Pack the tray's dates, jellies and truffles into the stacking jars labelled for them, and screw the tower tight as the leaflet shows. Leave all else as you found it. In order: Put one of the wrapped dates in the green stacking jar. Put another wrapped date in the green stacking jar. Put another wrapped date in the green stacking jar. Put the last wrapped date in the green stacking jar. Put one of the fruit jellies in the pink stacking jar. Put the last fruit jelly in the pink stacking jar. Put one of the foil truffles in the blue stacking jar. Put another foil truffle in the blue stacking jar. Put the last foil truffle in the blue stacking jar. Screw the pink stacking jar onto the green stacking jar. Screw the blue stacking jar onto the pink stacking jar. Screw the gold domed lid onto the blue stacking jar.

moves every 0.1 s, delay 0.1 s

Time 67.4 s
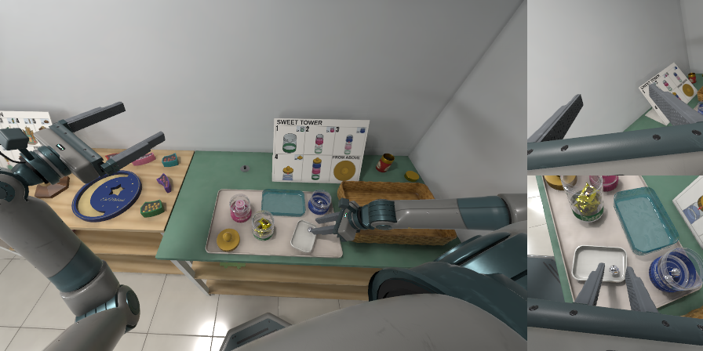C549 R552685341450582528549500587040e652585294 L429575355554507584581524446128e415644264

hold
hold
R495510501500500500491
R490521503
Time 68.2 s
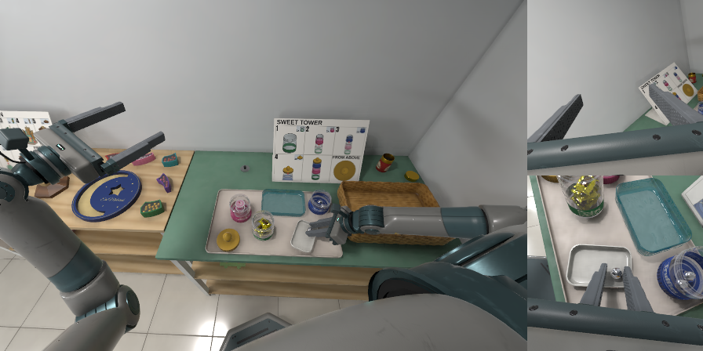C549 R548694342450582528549500587031e648596293 L429575355554507584581524446128e415644264

R499500499
hold
R500499499500500500486
R500499499
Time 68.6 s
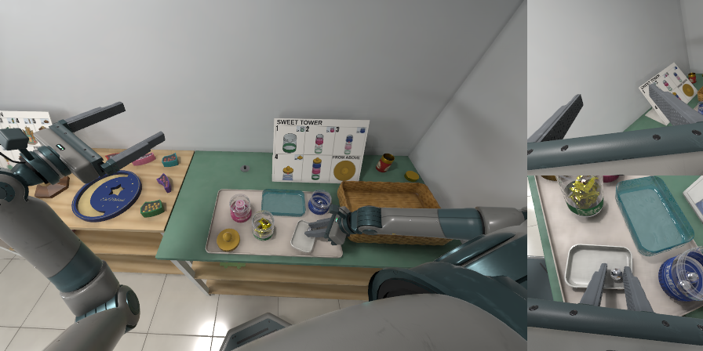C549 R548695342450582528549500587021e648596293 L429575355554507584581524446128e415644264

hold
hold
R500490500500500499495
R502473503
R507458512498500496500
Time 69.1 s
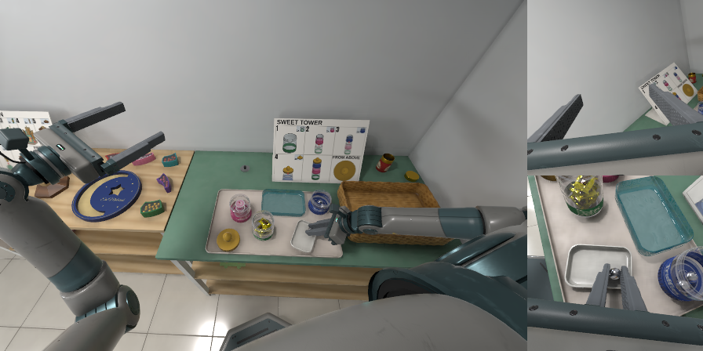C549 R548692343450582528549500587020e649594294 L429575355554507584581524446128e415644264

R515454524496500493500
R522457537494500490500
R527463545493500488500
R529472547493500487500
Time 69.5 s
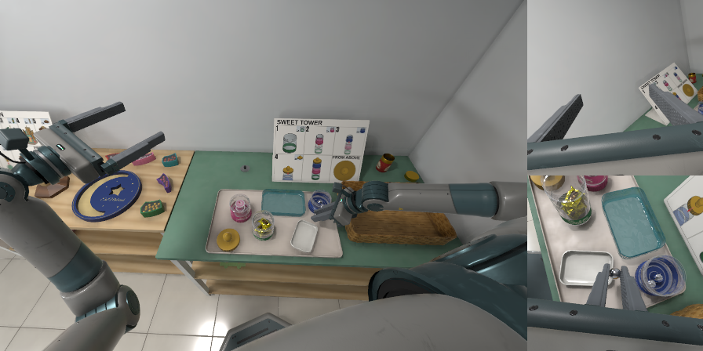C549 R554679352458587524549500587020e650584299 L429575355554507584581524446128e415644264

R529483546493499487500
R525494538493500488500
R519502529495500491500
R512505518497500494500
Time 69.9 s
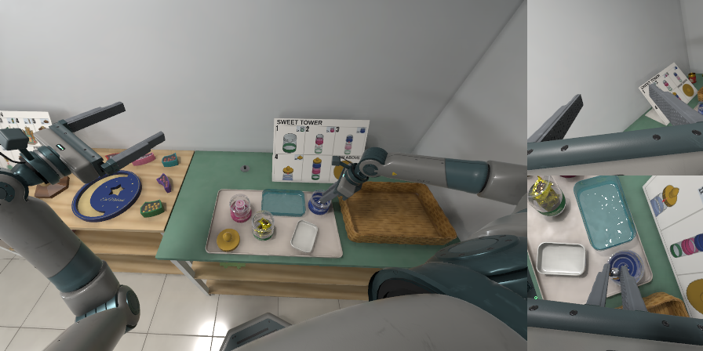C549 R564674368472595515549501587020e646584306 L429575355554507584581524446128e415644264

hold
hold
hold
R499499499
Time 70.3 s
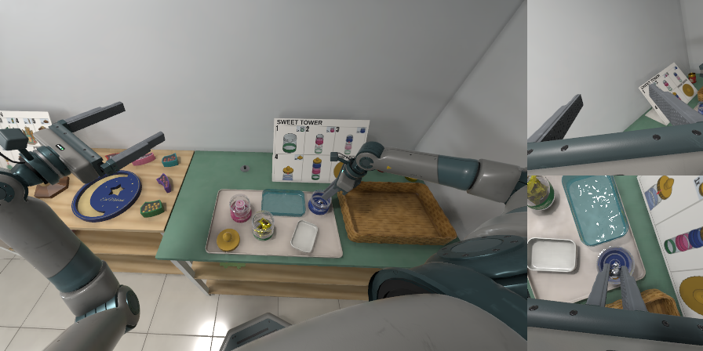C549 R565675371474596514549500587020e645586308 L429575355554507584581524446128e415644264

hold
R498504500
R496512501
R494520502
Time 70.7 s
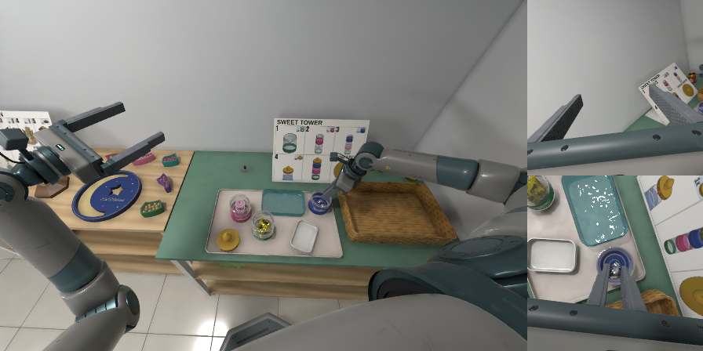C549 R565676371474596514548500587020e644587308 L429575355554507584581524446128e415644264

R493523503
R494521503
R495516502
R496510501
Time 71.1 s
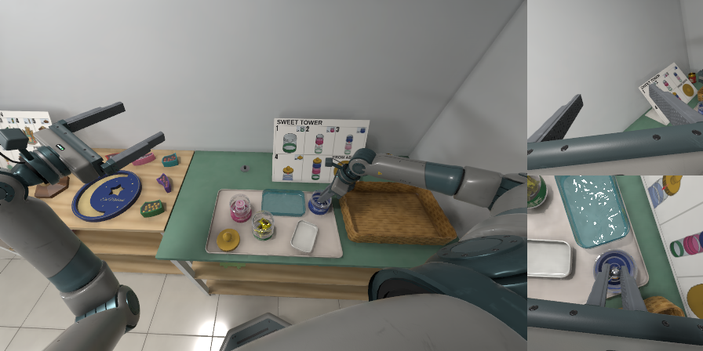C549 R563684372474596514548501587020e641593309 L429575355554507584581524446128e415644264

R498505500
R500501499500500499510
R500499499500500499508
hold
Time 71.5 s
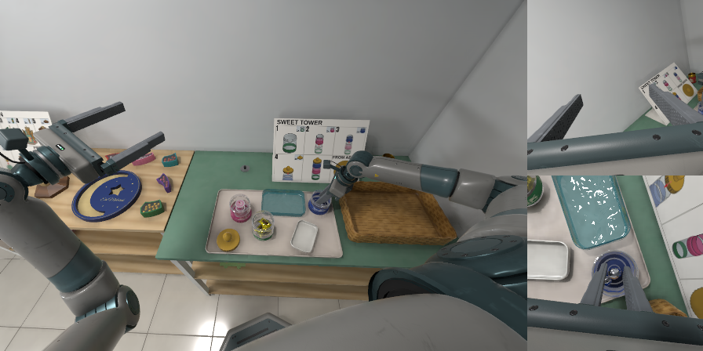C549 R563686373475596514549500587029e640595309 L429575355554507584581524446128e415644264

hold
hold
hold
R502483497 L509513500500502500480
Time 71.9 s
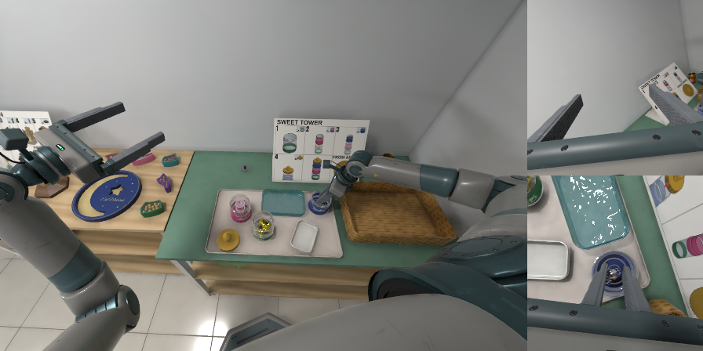C549 R563686373475596514549500587028e640595309 L429575355554507584581524446128e415644264

R503466494501500502500 L518529502499504501500
R496452488505499509500 L528545504498507501500
R484453481510497518500 L533551505497508501500
R470468476514496526500 L534553505497508501500
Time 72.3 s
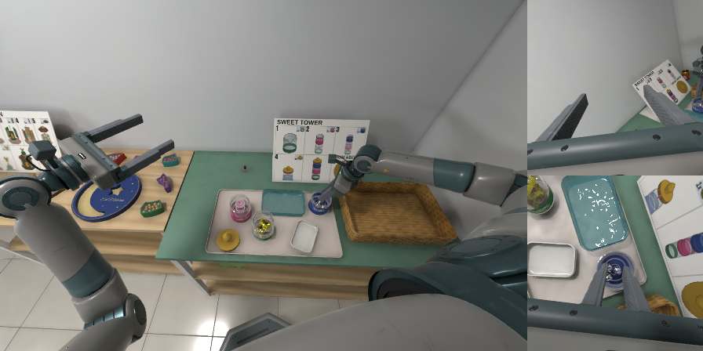C549 R562673370466592518548500588028e647584305 L437588357559509580577523440108e421649258

R460484475516495531540 L534552505497508502500
R461497478513496528540 L527544504498507502500e520510486
R468502483510497522540 L520533504e515507491
R476503486507497516540 L514524502499503501500e511505494
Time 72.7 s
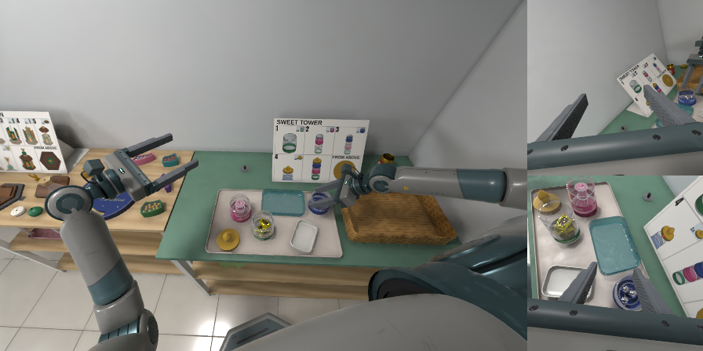C549 R549670363439573529543500590080e651579300 L447604359566512575571523434108e428653252

R478504486506497514500 L512520501499503501500e508504495
R478502485506497513500e497508502 L511518500499503501500
R479503486506498513500e494505508 L512518501499503501500
R481504489506499510500e492502515 L511518501499503501500
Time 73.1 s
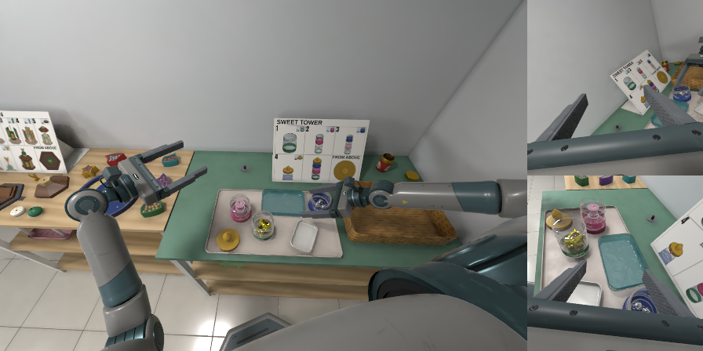C549 R543671359428562531540501591108e651581299 L451610360568514572569523431108e430654251

R482505489504499509500e491502517 L511518501499503501500
R480504488504498507500e491506514 L510518501499503500500
R479503485503497507500e492510509 L511517501499502500500
R479504483503497508500e491516506 L511517501499502501500
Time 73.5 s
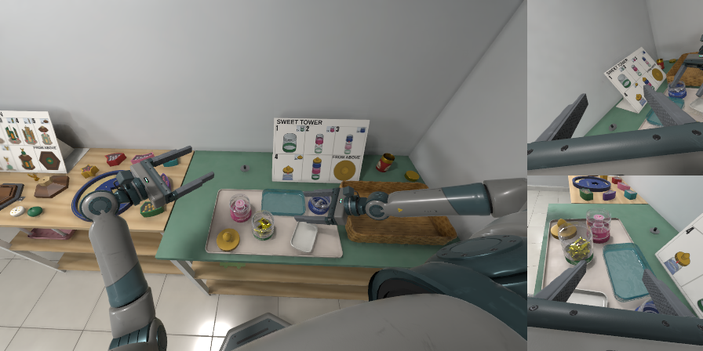C549 R536673355421551533538500592108e648583304 L456617361570515570566523428108e433655249

R480504485503498507500 L511518500499503501500
R473507480503497507500 L516528502495504504500
R461512473503495508500 L524543504490505509500
R455516469502494507500 L530555505483505516500
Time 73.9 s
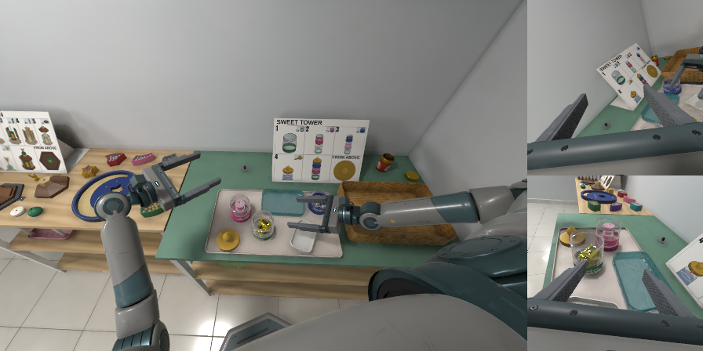C549 R529675350416544532536500593108e646588304 L460625362572519566563522425108e434656248

R456516469502494505500 L530561504478504523500
R465512475501496503500 L526558502474503528500
R475508481501497502500 L521552500472502531500
R485505488 L516546499471500532500
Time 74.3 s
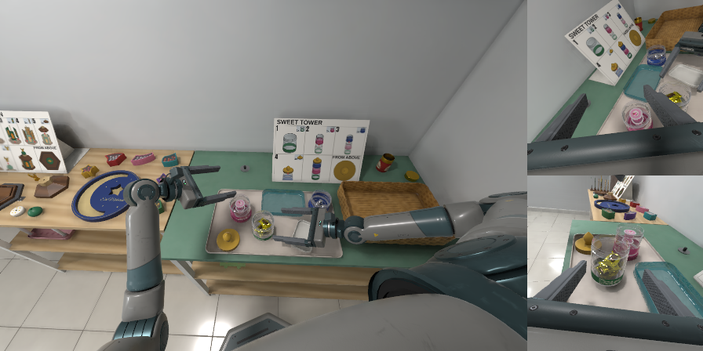C549 R515680341412538528530500595108e640602304 L471645364565554553553517417108e433653253

L512542498472499533500
L510538497472499533500
L509535496473500533500
L508531496475500531500
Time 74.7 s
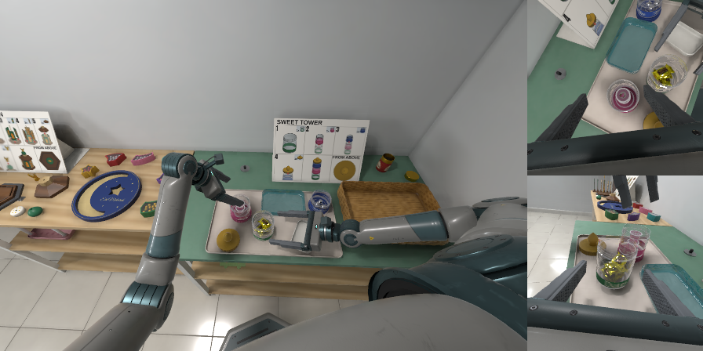C549 R513682339411537527529500596108e638605303 L476662363533591525549506413108e435642274

L506526497479500528500
L504519497484500523500
L503513497489500517500
L501507497493500510500
